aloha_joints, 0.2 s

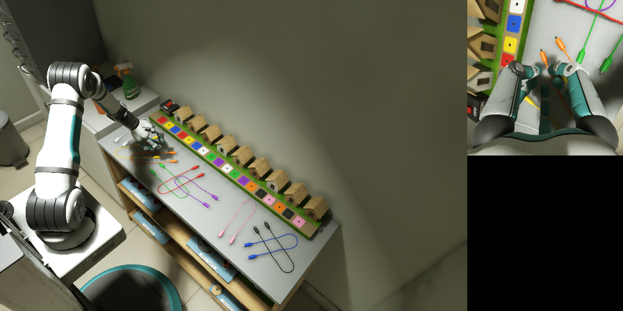R joints -42 54 96 -58 42 -48, 574 270 81, 42 -38 -82, -61 55 -57, 27, tips 0 -22 147, 20 -7 147, 13 17 147, -13 18 146, -21 -6 147. Torso joints 774. Base. Camera 17 -603 1203, 51 39 -77, 66 -75 6
[-0.732, 0.939, 1.675, -1.007, 0.738, -0.834, 0.17, 0.000, -0.022, 0.147, 0.020, -0.007, 0.147, 0.013, 0.017, 0.147, -0.013, 0.018, 0.146, -0.021, -0.006, 0.147, 0.774, 0.000, 0.000, 0.000]

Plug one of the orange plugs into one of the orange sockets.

[-0.693, 0.999, 1.605, -0.984, 0.753, -0.839, 0.18, 0.000, -0.022, 0.147, 0.020, -0.007, 0.146, 0.013, 0.017, 0.147, -0.013, 0.018, 0.147, -0.021, -0.006, 0.147, 0.774, 0.000, 0.000, 0.000]
